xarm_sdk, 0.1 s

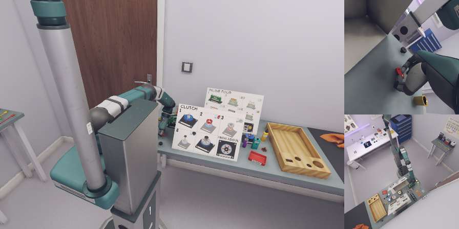R 1 -499 0, 9 7 -99, -1 100 7, 3, tips 18 31 107, 19 55 109, 6 44 70. Base. Camera -390 435 859, 27 -79 -55, -93 -36 6
arm.set_servo_cartesian([1.1, -498.7, -0.2, 176.0, 5.0, -179.8])
arm.set_gripper_position(27)
arm.move_thumb(17.9, 31.1, 107.2)
arm.move_index(18.5, 54.7, 108.8)
arm.move_middle(6.1, 43.6, 70.1)
base.move(0.0, 0.0, 0.0)

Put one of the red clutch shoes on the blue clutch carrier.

arm.set_servo_cartesian([1.6, -497.9, 13.7, 175.9, 5.0, -179.8])
arm.set_gripper_position(0)
arm.move_thumb(18.5, 36.6, 103.5)
arm.move_index(21.2, 43.8, 102.0)
arm.move_middle(6.1, 43.6, 67.1)
base.move(-0.2, 0.0, 0.0)
